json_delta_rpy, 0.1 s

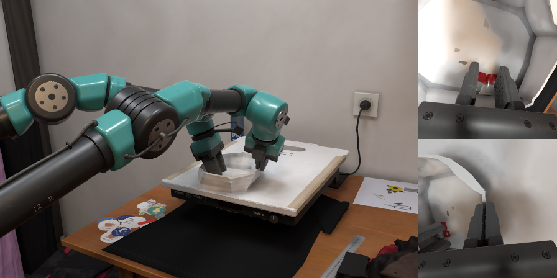R 903 -181 192, 33 33 -89, 31 -92 -23, 2. L 826 -80 169, 13 -32 -94, -94 -35 -1, 26. Camera -8 -841 602, 70 66 -29, 68 -73 -3

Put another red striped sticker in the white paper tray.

{"right": {"grip": 0.05}, "left": {"position": {"x": 0.0, "y": 0.1, "z": 13.7}}}
